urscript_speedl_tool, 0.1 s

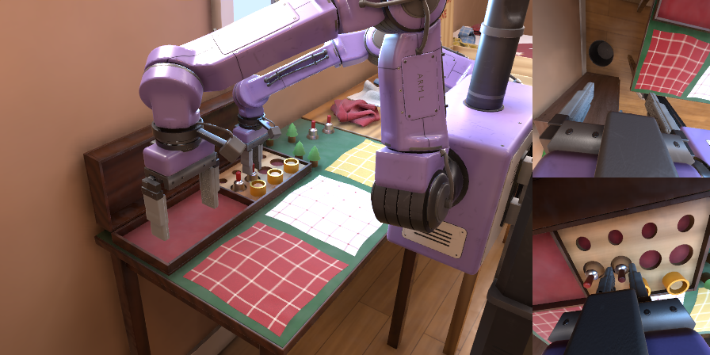R -36 638 1137, 0 100 0, 61 0 80, 28. L -120 425 611, 0 100 0, 61 0 79, 94. Base. Camera 692, 0 51 86, 100 0 0

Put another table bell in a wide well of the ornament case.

speedl(in_tool([-0.001, 0.021, -0.097, 0.00, 0.00, 0.00]), a=5) # right
rq_move(180) # right
speedl(in_tool([0.000, 0.000, 0.000, 0.00, 0.00, 0.00]), a=5) # left
rq_move(0) # left
set_base([0.000, 0.000, 0.00])
